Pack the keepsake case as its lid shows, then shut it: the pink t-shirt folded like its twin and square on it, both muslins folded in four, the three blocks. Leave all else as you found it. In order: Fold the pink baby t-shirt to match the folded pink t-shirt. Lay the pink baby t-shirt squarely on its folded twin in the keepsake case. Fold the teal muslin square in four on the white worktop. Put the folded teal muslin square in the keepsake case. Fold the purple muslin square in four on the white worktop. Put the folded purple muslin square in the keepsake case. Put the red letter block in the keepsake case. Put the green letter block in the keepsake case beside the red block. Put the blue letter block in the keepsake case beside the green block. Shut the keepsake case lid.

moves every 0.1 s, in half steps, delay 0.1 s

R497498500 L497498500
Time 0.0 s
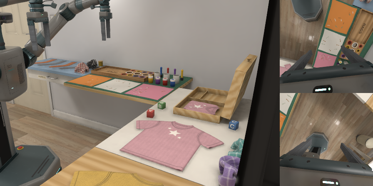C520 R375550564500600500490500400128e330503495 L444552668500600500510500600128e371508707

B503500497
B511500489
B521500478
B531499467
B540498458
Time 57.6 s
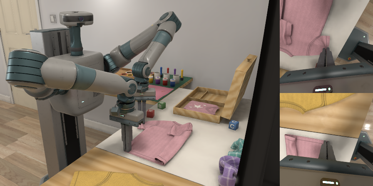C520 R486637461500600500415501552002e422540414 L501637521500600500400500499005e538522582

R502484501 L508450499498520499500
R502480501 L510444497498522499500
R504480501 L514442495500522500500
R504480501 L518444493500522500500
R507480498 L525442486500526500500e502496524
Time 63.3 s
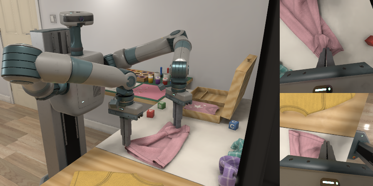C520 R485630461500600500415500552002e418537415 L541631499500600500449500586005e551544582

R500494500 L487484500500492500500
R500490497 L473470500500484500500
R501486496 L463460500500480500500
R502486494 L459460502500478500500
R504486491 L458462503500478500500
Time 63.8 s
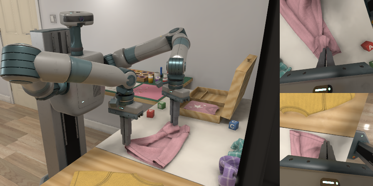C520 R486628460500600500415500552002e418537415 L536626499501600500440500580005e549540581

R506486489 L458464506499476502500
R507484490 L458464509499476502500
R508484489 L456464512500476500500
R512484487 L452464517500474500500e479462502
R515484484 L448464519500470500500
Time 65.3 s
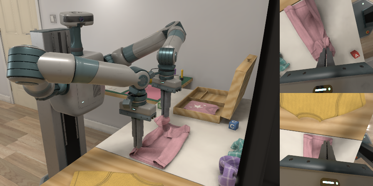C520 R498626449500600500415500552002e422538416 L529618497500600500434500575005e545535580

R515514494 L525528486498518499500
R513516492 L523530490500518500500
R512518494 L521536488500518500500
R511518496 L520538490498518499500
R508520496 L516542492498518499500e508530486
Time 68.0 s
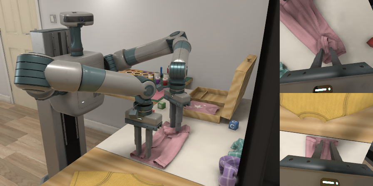C520 R502632447500600500415500552033e426542415 L539630495500600500452500588034e549545578

R499450504500500500503e496476509 L502452497
R499442504e499474512 L502442497
R500448503 L501448498
R500466503
L502486501500500500503
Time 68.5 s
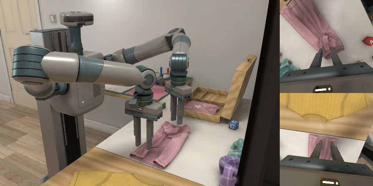C520 R502622447500600500415500552036e424537417 L539621494500600500452500588034e548540578

hold
hold
hold
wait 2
R506506499500500500512 L504508531500484500500
R515512496500500500525 L510516560500468500500
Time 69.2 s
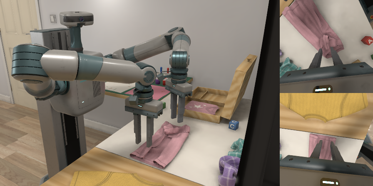C520 R502621447500600500415500552036e424537417 L540620494500600500452500588037e548540579

R520518497 L514522578500456500500e515494566
R520520497500500500511 L514526575500452500500e513494562
R514524498 L510528557500452500500
R510524497 L506530542500454500500
R505526496 L502536527500464500500
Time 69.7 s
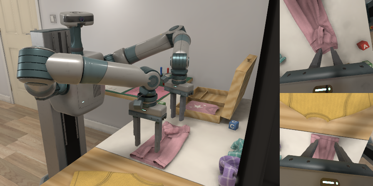C520 R506626446500600501415500552071e428540417 L543625508500600500426500568037e551539591

R504526498 L502540517500474500500
R500526500 L500542510500482500500
R500526500 L499538504500486500500
R499524502 L499532502500490500500
R499524502 L499524502
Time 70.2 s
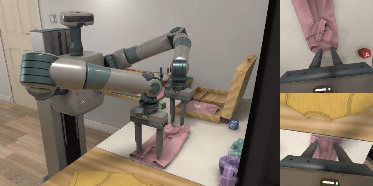C520 R507632445500600501415500552071e430543416 L543634510500600500415500553037e552542592

R499522502 L499518502
R499518502 L499510502
R499512502 L499506502
L499502502500500500497
L499500502500500500509
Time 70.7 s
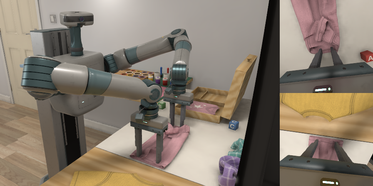C520 R507636445500600500415500552071e430545416 L543637510500600500415500552037e553544591

hold
hold
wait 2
L505500506
L509500512
L512500517
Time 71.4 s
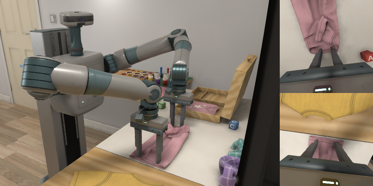C520 R507636445500600500415500552071e430545416 L544637511500600500415500552036e553544592

R499500504 L512500517e500496513
Re509496504 L512500517e500498513
R501502506 L514500515
R501502506 L512500517
R502500507 L512500517
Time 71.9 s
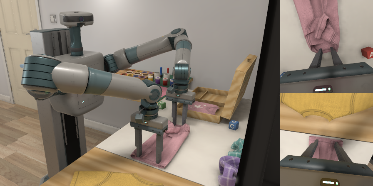C520 R507636446500600500415500552071e431544416 L547637514500600500415500552036e553544595

R503500510 L511500516
R504500511 L512500514
R505502514 L512500514
R506500515 L512500514
R508500516 L509500514
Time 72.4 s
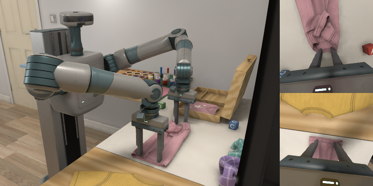C520 R508636448500600500415500552071e432544417 L549637517500600500415500552036e554544598

R510500517 L509500514
R508502519 L509500514
R508502519 L509500512
R506502515 L506500509
hold
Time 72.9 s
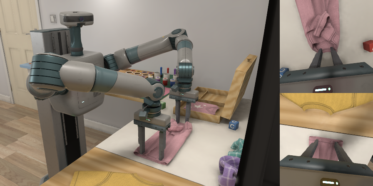C520 R510636451500600500415500552071e435544418 L551637519500600500415500552036e554545601

hold
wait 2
R499486502500502500500 L499482502
R499472502500506500500 L499466502
R499462502500508500500 L498452499
R498460503500510500500 L497452500
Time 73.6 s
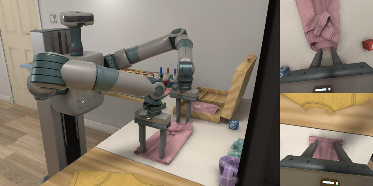C520 R511634451500600500416500554071e435542419 L551634520500600500415500552036e554543602

R499464502500510500500 L497460498
R499470502500512500496 L497470498500500500508
R502474501500520500500 L495480494
R504478498500530500496e506482512 L493486490500500500506
R508480493500536500500 L488490483
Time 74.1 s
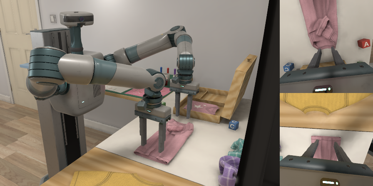C520 R511627451500600500422500563063e434538420 L551627519500600500415500552050e553540601

R510484490500540500495 L487492478500500500508e493492472
R514486488500540500500 L483492472
R516486485500540500496 L481492468498500499507
R518486486500540500500 L481494468
R518488486500540500496 L483494470500500500507
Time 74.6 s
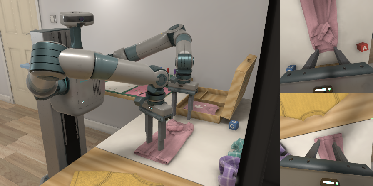C520 R514624449500600501444500583055e435536422 L548626513500600500415500552065e551538595

R518490489497540500500 L485496474500500500500
R516492489497540500500 L487498480
R514494491500540500500 L490508487
R513494492500538500497 L495516494
R512496494500538500500e513492512 L495530496
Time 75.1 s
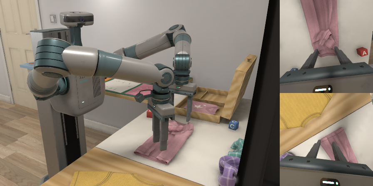C520 R518622446500600500471500596047e438534424 L545626508500600500415500552072e550539591

R512496494500538500500 L497538498
R508496496500538500500 L498538499
R508496496500538500500 L498532499500500500509
R505496496501534498500 L497520500
R504498498505532496500e499512492 L499510502500500500511
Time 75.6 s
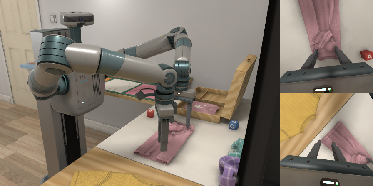C520 R520622445500600501500499600048e439533426 L545634507500600500415500552081e552543589

R503498500508530496500 L499502502
R501498498508530496500 L499500502500500500509
R503498500508528496500
R500498500508528496500 L499498502
R500498500508528496500 L499490502498504499500
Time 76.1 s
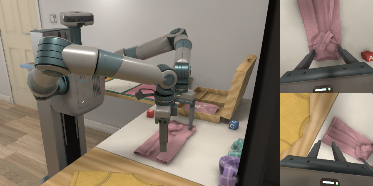C520 R521622444503600506522494597048e437534424 L545635507500600500415500552100e552543589

R499498502510528497500 L497480500498506499500
R499500502508528499500 L497464500500508500500
R499500502508528499500 L497452498500510500500
R499502502508528499500e494518488 L497438498500510500500e488474499
R499500502508528499500e492526481 L495434496500510500500e486470499
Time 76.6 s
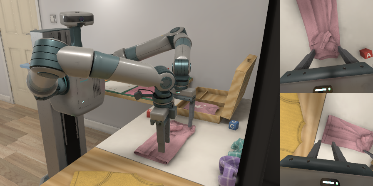C520 R521622444507599511542487590048e434535422 L545629507500600500417500556100e551540590

L497450498
L497474500
R499498502500502500500
hold
R499498502
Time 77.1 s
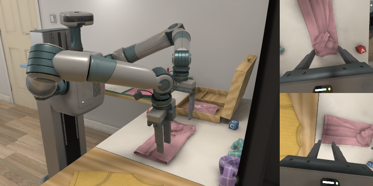C520 R521622444508599514551484584048e433537420 L544621506500600500419500559100e549536590

hold
hold
L476490482500516497492
R502498501 L453484462500532497483
R503500502500500503500 L434480448501544496500
L431482446501548496492
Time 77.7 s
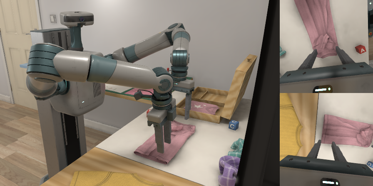C520 R521622444508599513551484584048e434538420 L540620503501600500427501568083e548535585

R503502502 L432484447500548497500
L436486449498548496492e479498442
R502502504499500502500 L438488449498548496500e478498443
R502502504 L441490448498548496491e476500442
R503504502500500503500 L446494449500548497500
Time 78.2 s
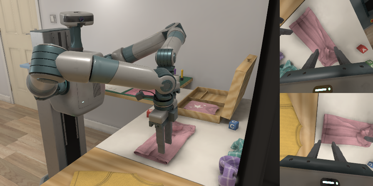C520 R522623444506599514551485584048e435538421 L526617491504600498456503590058e542534572

R502504501500500503500 L449496452500548497492
R502504501 L452496451500548497500
R500502503499500502500 L453498452499548494500
R500502503 L454500451502544494500
R500502503 L456504449506542495500
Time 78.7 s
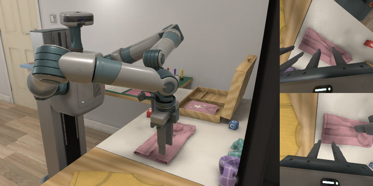C520 R522624444505599514552486584048e437539422 L515616480506600497491504600050e537536560

R500504503502500501500 L455510446509540494500
R500506503 L455514444510540493497
R502506504 L456520445510540493500
R501506506 L460522447509540492500
R501508506499500502500 L465526454509538492500e452524434
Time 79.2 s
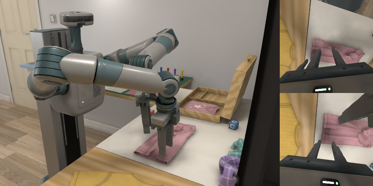C520 R523626444504599514552486584048e438540422 L505619467511599502521496598047e527541543

R499510504 L470528460509538492500e454524441
R500510503 L476528469510540493500e462524451
R499510502502500501500 L481528478509538494500
R499512502 L490528487506526495500
R499516502 L495530496
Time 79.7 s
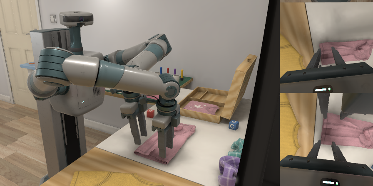C520 R523628444503599515552486584048e439541421 L499626459517598505548487587047e519545533

R500518503 L498532499
R500518503 L499532502
R500512503 L499524502
R499506502
hold
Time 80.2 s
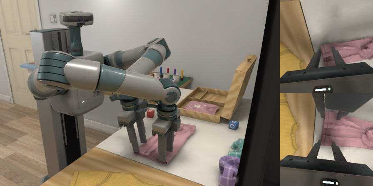C520 R523632444503599515552486584048e440543421 L499632459518598506550486585047e519549532

hold
hold
R499502502 L499502502
R498506499 L496506499
R497510498 L494510498
R498512496 L494510498
